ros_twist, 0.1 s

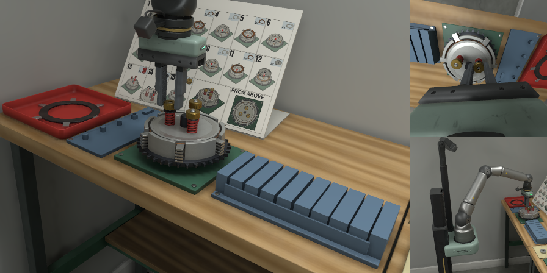R 580 203 110, 0 0 -100, -22 98 0, 24. Camera 23 -224 372, 77 48 -43, 55 -83 7

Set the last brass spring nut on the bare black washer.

twist: {linear: {x: 0.000, y: 0.000, z: 0.000}, angular: {x: 0.00, y: 0.00, z: -0.03}}
gripper: {position: 0.034}
